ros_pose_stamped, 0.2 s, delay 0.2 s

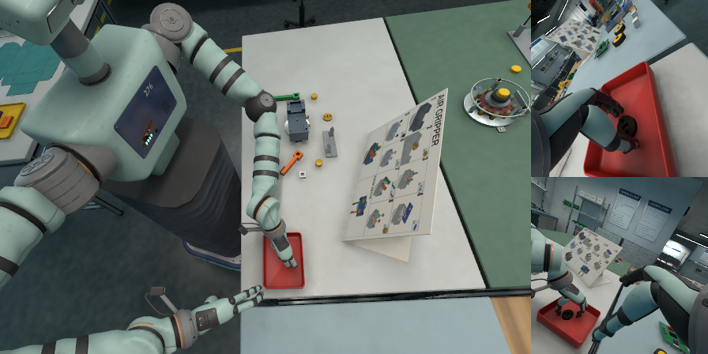R 387 -307 1086, 14 50 -85, 88 32 34, 81, tips 13 -10 103, 18 89 104, 3 90 105. L 437 -167 876, 0 0 -100, -77 64 0, 48, tips 12 -7 104, 18 -67 105, 4 -68 105. Base. Camera 527 -308 1714, -24 40 -88, 94 31 -12
right_pose: {position: {x: 0.3870, y: -0.3075, z: 1.0862}, orientation: {x: -0.520, y: -0.810, z: -0.261, w: 0.079}}
right_gripper: {position: 0.0806}
right_thumb: {thumb_x: 0.0126, thumb_y: -0.0103, thumb_z: 0.1033}
right_index: {index_x: 0.0178, index_y: 0.0890, index_z: 0.1043}
right_middle: {middle_x: 0.0034, middle_y: 0.0896, middle_z: 0.1053}
left_pose: {position: {x: 0.4374, y: -0.1673, z: 0.8760}, orientation: {x: -0.426, y: 0.905, z: 0.000, w: 0.000}}
left_gripper: {position: 0.0476}
left_thumb: {thumb_x: 0.0123, thumb_y: -0.0072, thumb_z: 0.1044}
left_index: {index_x: 0.0175, index_y: -0.0672, index_z: 0.1053}
left_middle: {middle_x: 0.0037, middle_y: -0.0677, middle_z: 0.1051}
base: {forward: 0.0000, left: 0.0000, turn_left: 0.000}

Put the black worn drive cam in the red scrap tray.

right_pose: {position: {x: 0.3872, y: -0.3077, z: 1.0861}, orientation: {x: -0.520, y: -0.810, z: -0.261, w: 0.079}}
left_pose: {position: {x: 0.4375, y: -0.1671, z: 0.8915}, orientation: {x: -0.426, y: 0.905, z: 0.001, w: 0.000}}
left_gripper: {position: 0.0500}
left_thumb: {thumb_x: 0.0123, thumb_y: -0.0111, thumb_z: 0.1044}
left_index: {index_x: 0.0176, index_y: -0.0712, index_z: 0.1053}
left_middle: {middle_x: 0.0037, middle_y: -0.0742, middle_z: 0.1046}
base: {forward: 0.0000, left: 0.0000, turn_left: -0.001}
